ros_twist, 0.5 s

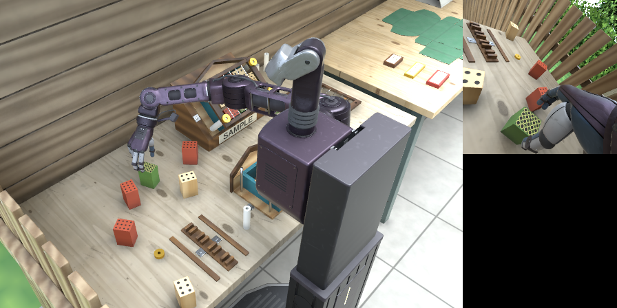R 523 130 101, 0 0 -100, -37 93 0, 59, tips 12 3 105, 20 75 106, 5 75 105, -8 34 55, -18 33 50. Base. Camera -395 676 1076, 52 -52 -67, -71 -70 0

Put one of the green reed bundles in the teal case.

twist: {linear: {x: 0.000, y: -0.001, z: -0.062}, angular: {x: 0.00, y: 0.00, z: 0.00}}
gripper: {position: 0.044}
thumb: {thumb_x: 0.000, thumb_y: 0.011, thumb_z: 0.001}
index: {index_x: 0.000, index_y: -0.015, index_z: 0.000}
middle: {middle_x: 0.001, middle_y: -0.019, middle_z: 0.000}
ring: {ring_x: 0.000, ring_y: 0.000, ring_z: 0.000}
little: {little_x: 0.000, little_y: 0.000, little_z: 0.000}
cmd_vel: {linear: {x: 0.000, y: 0.000}, angular: {z: 0.000}}
